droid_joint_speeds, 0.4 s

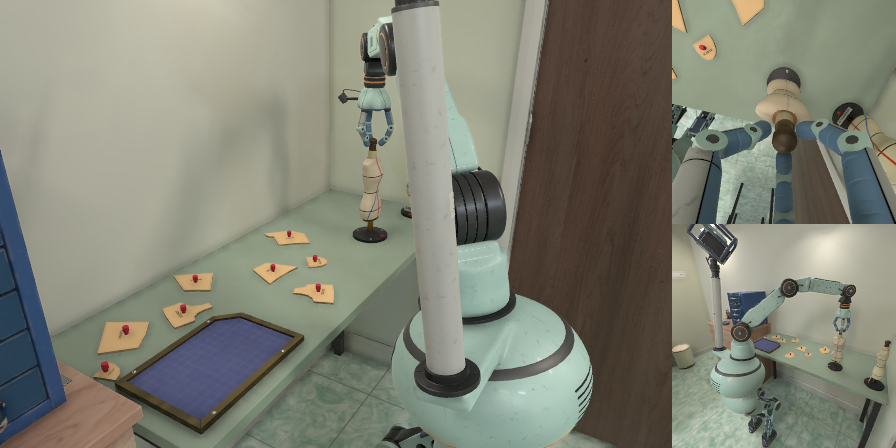R joints 50 38 55 7 80 51, 399 -470 299, 0 -1 -100, -21 -98 1, 30, tips 0 -23 147, 20 12 146, -20 11 146. Torso joints 229. Base. Camera -294 755 631, 51 -77 -39, -83 -56 0

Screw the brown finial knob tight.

[0.00, 0.00, 0.00, 0.01, 0.00, -2.20, 0.79, 0.000, 0.000, 0.000, 0.000, 0.000, 0.000, 0.000, 0.000, 0.000, 0.000, 0.000, 0.000, 0.000]
